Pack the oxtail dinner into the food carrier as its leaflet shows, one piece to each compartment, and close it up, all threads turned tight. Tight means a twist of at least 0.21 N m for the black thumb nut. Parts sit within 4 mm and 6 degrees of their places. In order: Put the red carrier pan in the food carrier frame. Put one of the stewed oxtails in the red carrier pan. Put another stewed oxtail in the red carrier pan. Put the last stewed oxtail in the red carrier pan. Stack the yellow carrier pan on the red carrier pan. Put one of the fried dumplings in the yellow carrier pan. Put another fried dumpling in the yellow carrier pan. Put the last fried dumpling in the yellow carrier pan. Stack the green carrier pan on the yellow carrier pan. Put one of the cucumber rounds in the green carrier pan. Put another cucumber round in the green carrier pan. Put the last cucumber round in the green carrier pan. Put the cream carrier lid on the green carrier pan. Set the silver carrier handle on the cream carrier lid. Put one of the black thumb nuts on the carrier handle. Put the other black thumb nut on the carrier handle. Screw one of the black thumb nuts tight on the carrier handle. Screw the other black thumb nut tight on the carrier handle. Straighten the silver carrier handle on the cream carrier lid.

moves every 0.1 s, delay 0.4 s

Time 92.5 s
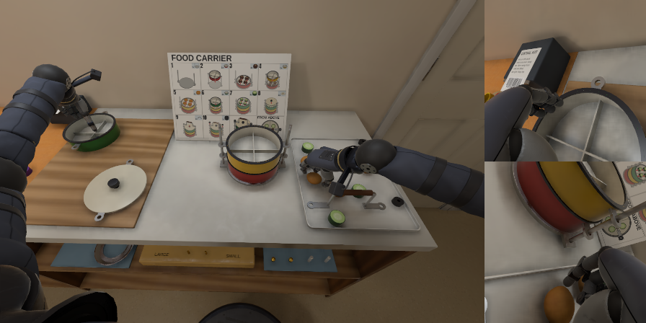C547 R560627346516598515431500573036t515512624i515582626m506544574r490540566l479539560e627569268 L364613401500600500569499428096t515515621i521391622m504391624r488390620l472393600e391575304 E512548

Rt500506500i500492500
Ri500489500
Ri500495500
Rt500504500i500496500
hold
Rt500499500i500498500
Rt501505499i501493498r500500499l500500499
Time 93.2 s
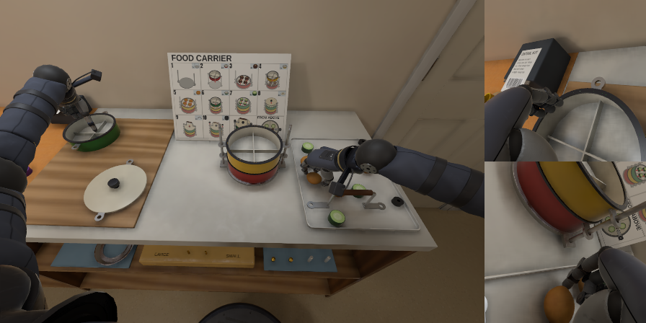C547 R560627346516598515431500573028t515516624i515575626m506544574r490540566l479539560e627569268 L364613401500600500569500428096t515515621i521391622m504391624r488390620l472393600e391575304 E512548

Rt501511498i501488497m500500497r500500497l500500497
Rt501515498i501486497l501500497
Rm500500497r500500497
R500494499t501515497i502487497m500500497r500500497l501501498
R500483499i502486497m500500497l500500498
R500468500t501513497i502487497m500500497r500500497l500500498
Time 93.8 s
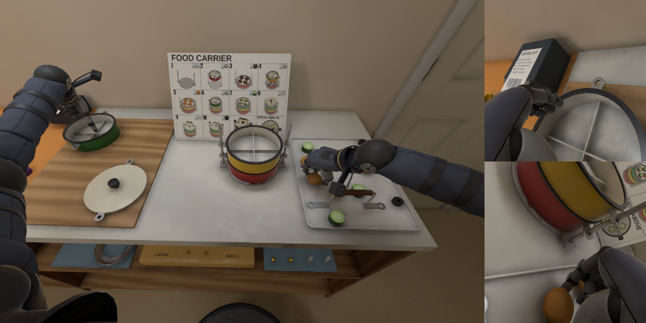C547 R560627346516598515431500573024t515518624i516571625m506544573r490540565l478539558e627569268 L364613401500600500569500428096t515515621i521391622m504391624r488390620l472393600e391575304 E512548

R500456500t501511498i501488498m500500497r500500497l500500498
R500450500t501509498i501490498m500500497l500501498e502476501
R500449500t500508499i500492498m500500497r500501498l500501498e501474502
R498449501t500505499i500495499m500500497l500501498e499476505
R495449503t500503500i500497500m500501499r499501499l500501499e495479508
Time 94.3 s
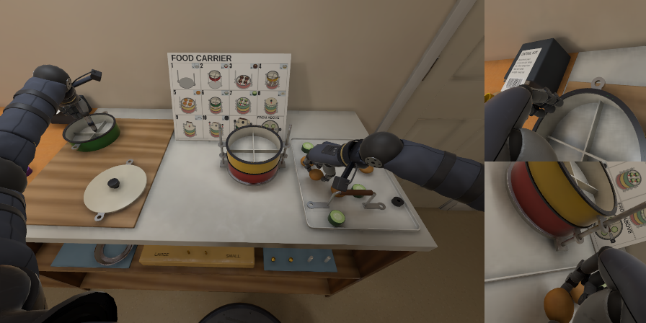C547 R560620346515598515431500573020t515522624i516569625m506544568r490540560l479540555e628566267 L364613401500600500569500428096t515515621i521391622m504391624r488390620l472393600e391575304 E512548

R487454509499499500500t500502500i500499500m500500501r499502500e488478516
R476463516t500501500m500500503r500501502l500500502 Le498499499
R466475523t501500500i500499500m500499504r500500503l501499503
R459487527i501500500m500500504r500499503l501499503
R457498528m500500503r500499503l501499503
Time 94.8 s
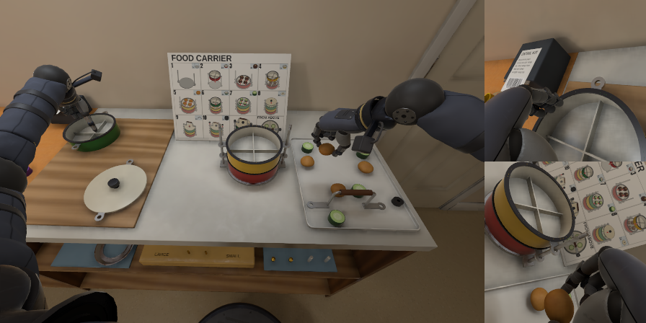C547 R559593346515598515431500573020t515521624i515569625m506544564r490541557l478541552e627555269 L364614401500600500569500428096t515515621i521391622m504391624r488390620l472393600e391575304 E512548

R458501528501500500500t499500500m500500503
R459502527t499501500i500498500r500500502
R459502526t499505499i500495499r500500501
R466502523t500507499i500494499m500500498r500501498l500500499e464497520
R476502516t501506499i500495499m500500497r500500497l500500498e475496512
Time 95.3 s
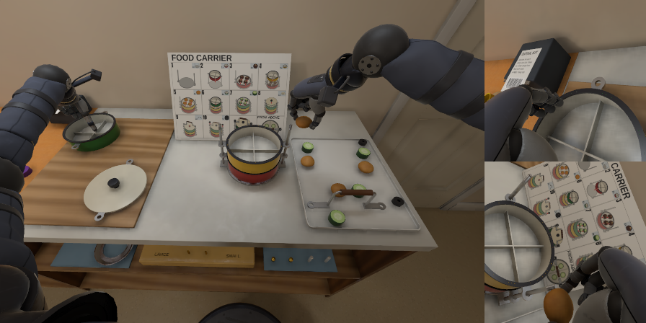C547 R541581359515598514431501572022t516520624i516571626m506544569r490541561l479540555e612547286 L364613401500600500569500428096t515515621i521391622m504391624r488390620l472393600e390574303 E512548

R488500508i500494499m500500497r500500497
R496499503r500500498l500501499
Rt500504499i500495499r500501500
Rt500503500i501497500m500500501r500500501
Rt500502500l500499501
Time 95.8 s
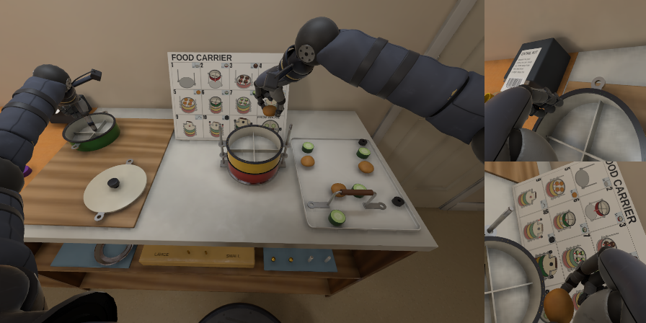C547 R522582371516598514431501572021t514520624i515570625m507544569r490541561l479540555e593545298 L364613401500600500569500428096t515515621i521391622m504391624r488390620l472393600e391574303 E512548

R500508500i501498500m500500502r500499502l500499502
R500521500t500502500m500500502
R500536500i500498499m500500503r500500502l501500502
R501549500t500502500
R501551500r500500502
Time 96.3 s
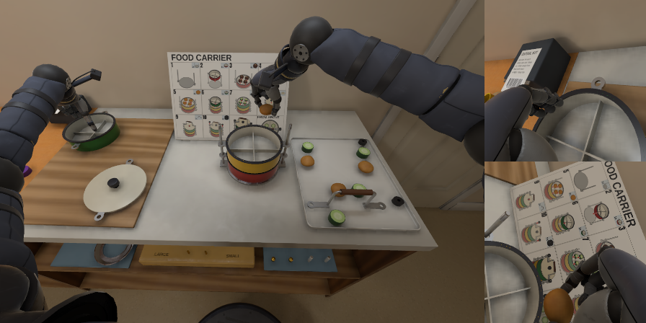C547 R520582372515598515431500572022t515520624i515570626m507544568r490541560l479540555e592545299 L364613401500600500569500428096t515515621i521391622m504391624r488390620l472393600e390574303 E512548

R500544499t500504500e502519499
R500533499t500507499i500494499m500500499r500500499e501513499
R500523499t501508499m500500497r500500497l500500498
R500514500t501506499
R500506500t501504499i501495499m500500497r499501498l500500498
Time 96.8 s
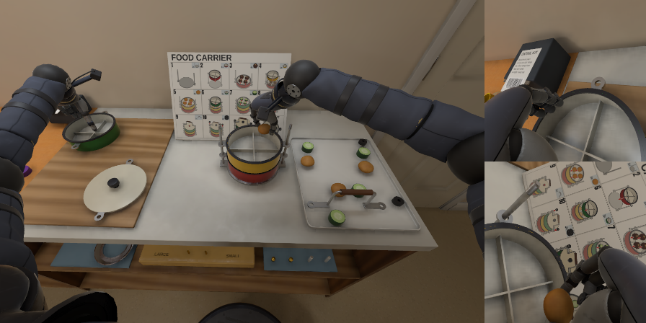C547 R520601372516598515431500572022t515519625i515570625m507544571r490541563l479540557e593556299 L364613401500600500569500428096t515515621i521391622m504391624r488390620l472393600e390574303 E512548

Rt500503499i500496499m500500499
Ri501497500m500500501
Rt500504500i500497500r500500501l500500501
Rt500507499i501494499
Rt500505499i500495499m500500499r500500499l501500500
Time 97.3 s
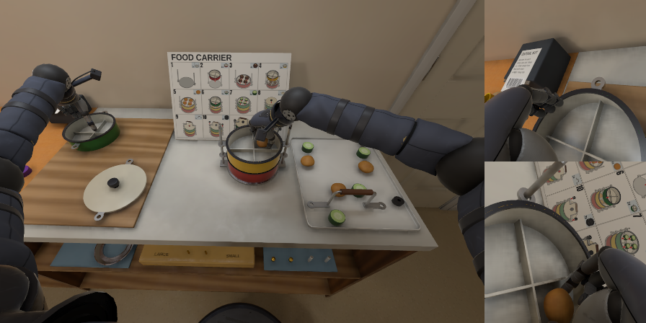C547 R520613372515598515431500572021t515521624i515570625m507544568r490541561l479540555e593561299 L364613401500600500569500428096t515515621i521391622m504391624r488390620l472393600e390574303 E512548

Rt500501500i500498500m500500499r500500499l500500499
Rt500499500i500501500
Rt500497500i500503500
Rt500496500i500504500
Rt500495500i500504500
